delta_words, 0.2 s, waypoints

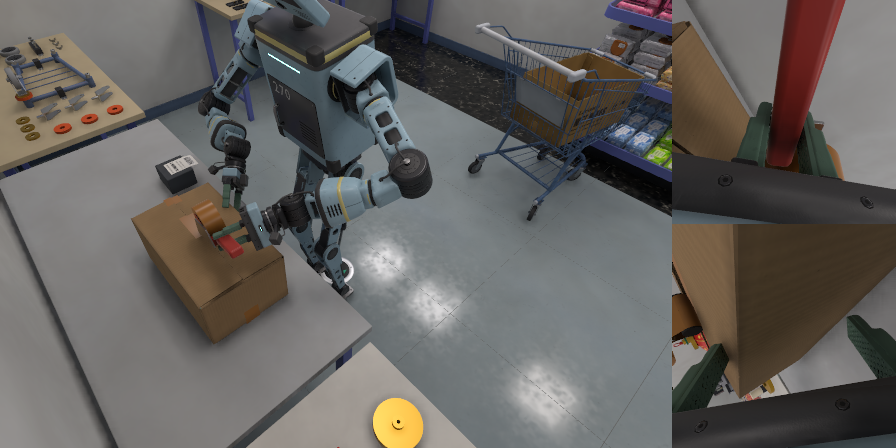R -354 947 962, -6 56 -83, 3 83 56, 110. L -301 787 679, -91 16 -38, -30 -89 34, 23. Base. Camera 1098, -1 73 68, 100 1 0

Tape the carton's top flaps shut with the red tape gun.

R right 1 down 6 away 2 tipaway 1 L right 31 down 11 near 38 tipaway 1 ccw 1 tipleft 2 close 23 B500500500
